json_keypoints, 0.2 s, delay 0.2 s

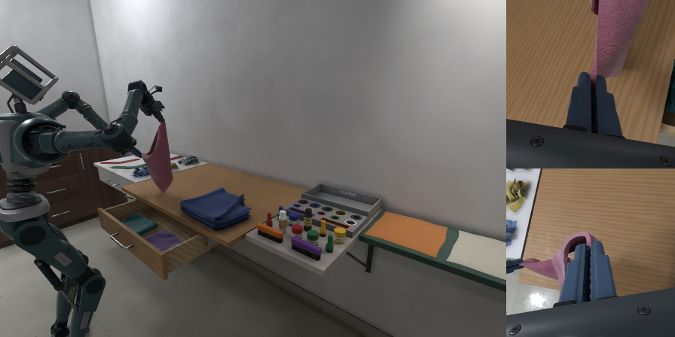R 527 -260 1263, 62 30 -72, 33 -94 -11, 3. L 517 4 1039, 45 -66 -60, -87 -16 -47, 2. Base. Camera -163 -1512 1403, 71 64 -29, 67 -74 -1
{"right": {"points": [452.7, -295.9, 1349.8, 523.5, -249.2, 1264.1, 531.0, -270.8, 1261.6]}, "left": {"points": [463.0, 83.6, 1110.4, 507.3, 2.2, 1033.4, 526.7, 5.8, 1044.0]}, "base": [0.0, 0.0, 0.000]}

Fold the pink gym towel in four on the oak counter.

{"right": {"points": [446.2, -311.3, 1333.3, 520.4, -264.9, 1250.2, 523.4, -288.3, 1243.5]}, "left": {"points": [449.7, 82.2, 1126.9, 503.1, 9.8, 1046.7, 521.7, 13.3, 1059.1]}, "base": [0.1, 0.0, 0.000]}
